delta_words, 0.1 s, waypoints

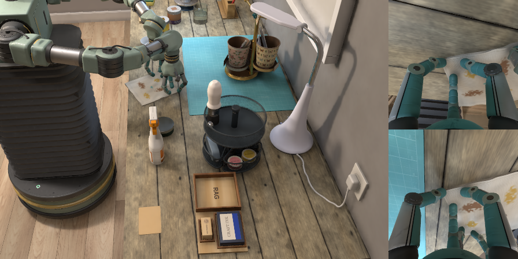R -88 1048 1348, 0 100 0, -97 0 23, 31, tips 0 -23 146, 21 12 147, -20 11 146. L -160 1048 1465, 0 100 0, 73 0 -69, 31, tips 0 24 146, 21 -11 147, -21 -11 147. Base. Camera 1065, 0 69 72, 100 0 0

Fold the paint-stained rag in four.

R down 5 close 1t500500500i499501500m499500500 L down 6 tipaway 0 open 1t500500500i500500500m500500500 B499500500
